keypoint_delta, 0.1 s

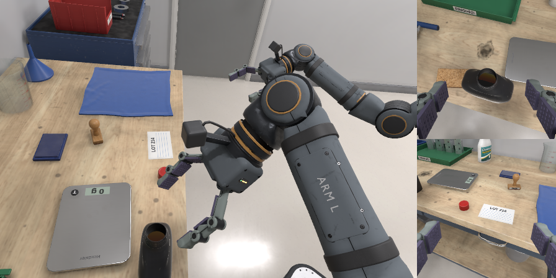R 151 431 709, -84 34 -42, -45 0 89, 106. L -2 365 230, -59 77 -25, -38 0 92, 94. Camera 1537, 9 67 73, 99 -14 0

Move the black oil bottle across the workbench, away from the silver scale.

R500500500 L485531495508500479489499519
